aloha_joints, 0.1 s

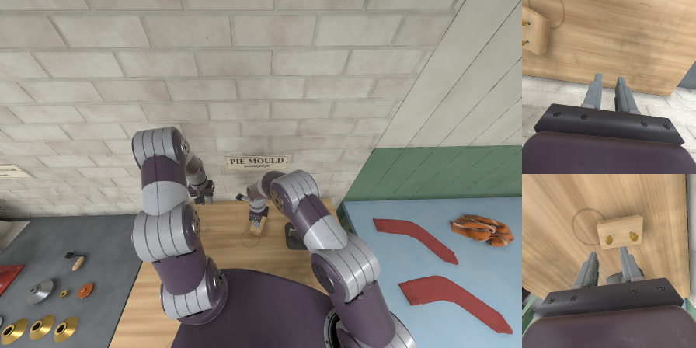R joints -43 51 15 80 -1 35 137, 399 130 961, 0 -1 -100, 100 -4 0, 40. L joints 29 23 28 97 1 32 -14, 394 370 1036, 0 -1 -100, -26 96 -1, 26. Torso joints 833. Base. Camera 20 23 1709, 66 16 -74, 24 -97 0
[0.500, 0.405, 0.496, 1.693, 0.021, 0.554, -0.253, 0.28, -0.759, 0.889, 0.264, 1.390, -0.018, 0.603, 2.385, 0.42, 0.833, 0.000, 0.000, 0.000]

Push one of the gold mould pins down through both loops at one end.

[0.593, 0.438, 0.467, 1.639, 0.004, 0.606, -0.266, 0.28, -0.772, 0.912, 0.255, 1.359, -0.014, 0.612, 2.381, 0.42, 0.833, 0.000, 0.000, 0.001]
